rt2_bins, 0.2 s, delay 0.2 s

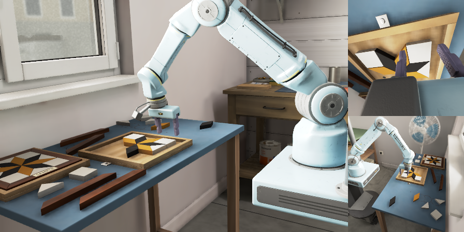R 564 82 837, 0 -15 -99, -100 -2 0, 59. Camera -136 1040 1146, 54 -81 -22, -83 -55 -4

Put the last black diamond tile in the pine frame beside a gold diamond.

0 128 90 128 133 129 138 83
